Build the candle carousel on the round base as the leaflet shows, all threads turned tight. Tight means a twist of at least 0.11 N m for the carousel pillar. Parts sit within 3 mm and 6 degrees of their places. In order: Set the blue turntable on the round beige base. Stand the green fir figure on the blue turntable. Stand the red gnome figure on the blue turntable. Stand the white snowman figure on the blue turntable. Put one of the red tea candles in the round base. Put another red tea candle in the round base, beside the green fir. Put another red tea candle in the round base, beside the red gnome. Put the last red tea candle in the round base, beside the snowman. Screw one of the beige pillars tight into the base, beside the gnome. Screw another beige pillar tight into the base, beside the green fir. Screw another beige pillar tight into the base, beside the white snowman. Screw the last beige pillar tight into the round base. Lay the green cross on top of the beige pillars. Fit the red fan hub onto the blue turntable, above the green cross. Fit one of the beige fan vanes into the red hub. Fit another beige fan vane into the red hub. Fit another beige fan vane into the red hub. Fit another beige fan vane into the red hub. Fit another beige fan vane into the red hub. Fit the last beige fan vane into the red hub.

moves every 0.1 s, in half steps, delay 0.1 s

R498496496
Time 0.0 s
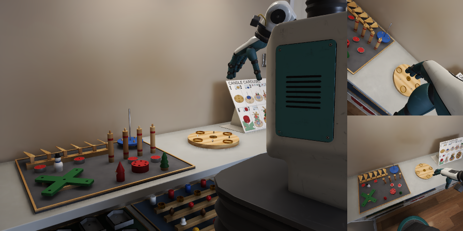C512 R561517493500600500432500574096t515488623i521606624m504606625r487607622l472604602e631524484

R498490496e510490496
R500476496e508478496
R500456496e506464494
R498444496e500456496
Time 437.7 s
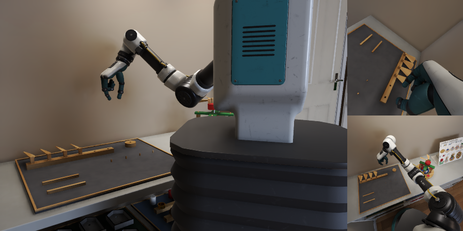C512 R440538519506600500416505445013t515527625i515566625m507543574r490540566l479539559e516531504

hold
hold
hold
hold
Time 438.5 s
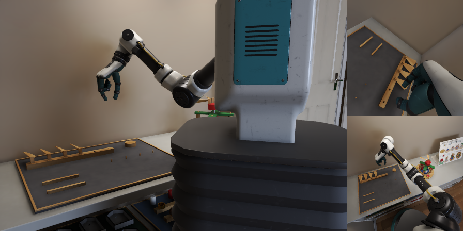C512 R439538518505600500417504444013t515527625i515566625m507543574r490540566l479539559e514531503

hold
hold
R481522489
R461552482498500502500
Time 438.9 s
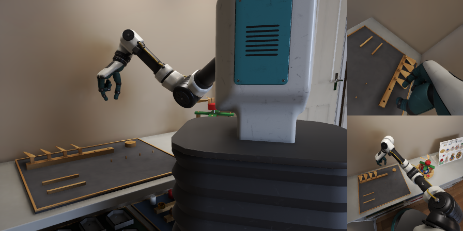C512 R439538518505600500417504444013t515527625i515566625m507543574r490540566l479539559e514531503

R441578475
R435586475498498502500
R431590473500498504500
R431592471500498504500
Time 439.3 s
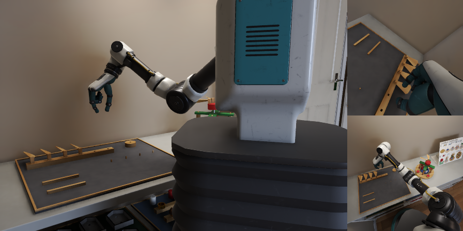C512 R429552514505600498417503444013t515527625i515566625m507543574r490540566l479539559e507536494

R431594471500500504500
R435590473498500504500
R445580477
R459562484
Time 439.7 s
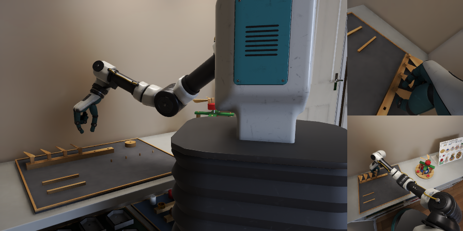C512 R415571509503600497418500443013t515527625i515566625m507543574r490540566l479539559e497536484

R477536489
hold
hold
R502496500500500502500
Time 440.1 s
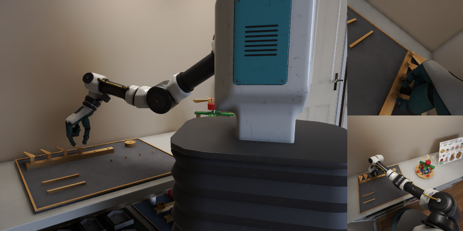C512 R409580507502600497418500443013t515527625i515566625m507543574r490540566l479539559e492533481

hold
R502496498
hold
hold
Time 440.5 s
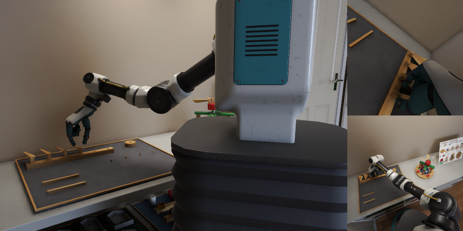C512 R409580507501600496418499443013t515527625i515566625m507543574r490540566l479539559e492533481

R502514498
R502530498502500500500t500502500i500499500
R502530496t501507499i501495499m500500499r500500499l500500499
R502512496t500501500i500499500m499500500r500500501l501500500
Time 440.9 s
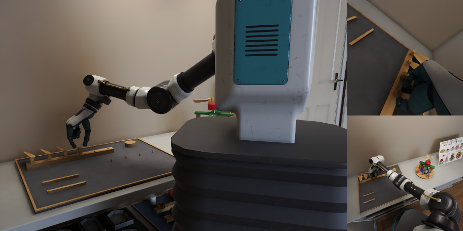C512 R409584507502600497418499443012t515527625i515566625m507543574r490540566l479539559e492533481

Rt500505499i500496499m500500499r500500499l500500499
Rt499499500i499501500m500500501r500500501l500500501
R502496498
Rt500503501i500498501
Rt500504500
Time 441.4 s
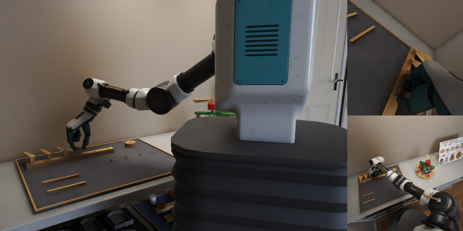C512 R409586507502600497418500443007t515531624i515564625m507543574r490540566l478539560e492533480

Rt500505500i500496500
Rt500506500i501494500
Rt500501500i501494500
Ri501496500
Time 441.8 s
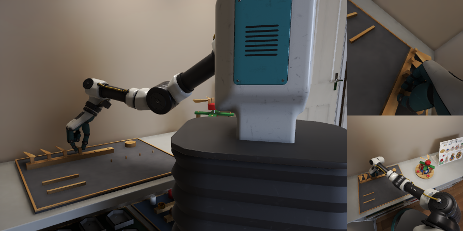C512 R409586507502600497418500443003t515534625i515560626m507543574r490540566l478539560e492533480

Rt500506498i500495498m500500499r500500499l500500499
Rt501510497m500500497r500500497l501500497
Rt501511497i501494498
Rt501509498m500500497r500500497l501500497
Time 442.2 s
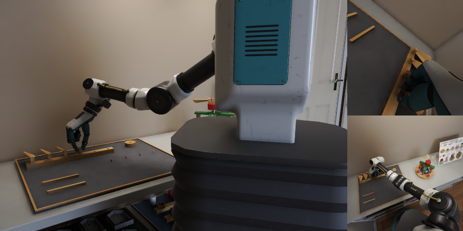C512 R409586507502600497418500443001t515535625i516558626m507543573r490540565l479539559e492533480

Rm500500497r500500497l500500498
Rm500500497r500500497l500500498
hold
Rm500500497r500501498l500501498
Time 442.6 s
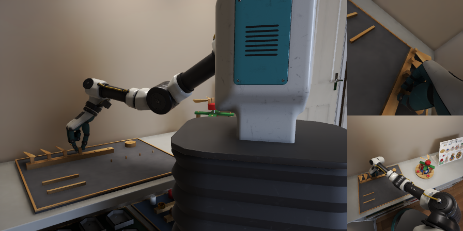C512 R409586507502600497418500443000t515536625i516558626m507544569r490540561l479539555e492533480

R502484498
R504462498
R512438509500510500500r499501499
R529426527500522500500
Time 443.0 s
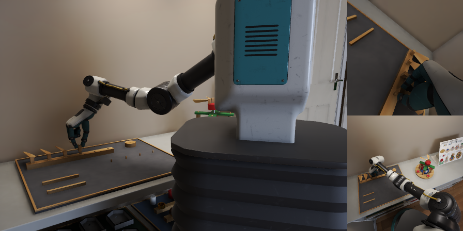C512 R409581507501600497417500444000t515536625i516559626m507544567r490541559l479540554e493534480

R542426540502534500500
R548430548502540500500
R550434548500542500500
R550436548500542500500
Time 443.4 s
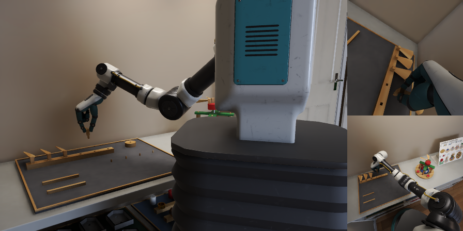C512 R417568516501600498407500464000t515536625i516559626m507544567r490541559l478540553e502539486

R548436548500542498500
R548438548502542498500
R548436548502542500500
R548438548502542500500
